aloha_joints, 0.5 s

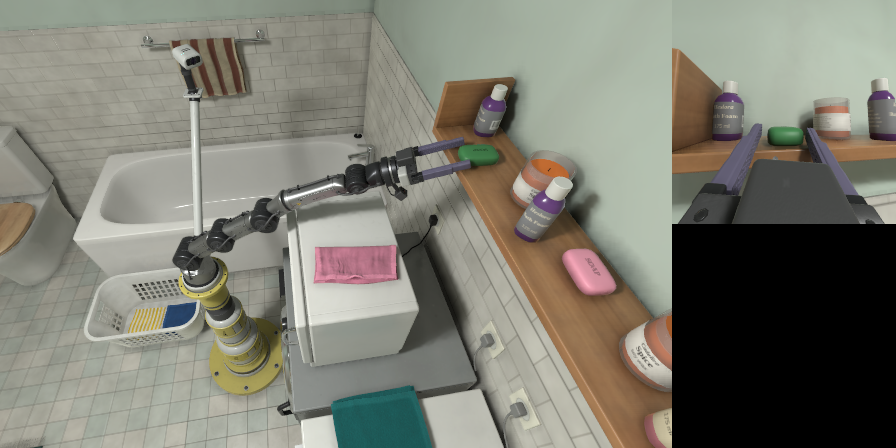R joints 8 51 -5 17 15 5 -9, 753 -105 1496, 92 -11 38, -9 -99 -8, 60. Camera 446 -668 1953, 4 64 -77, 100 -6 1
[0.146, 0.882, -0.088, 0.301, 0.257, 0.092, -0.163, 0.75]

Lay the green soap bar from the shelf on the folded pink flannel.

[0.146, 0.880, -0.081, 0.295, 0.266, 0.098, -0.171, 0.68]
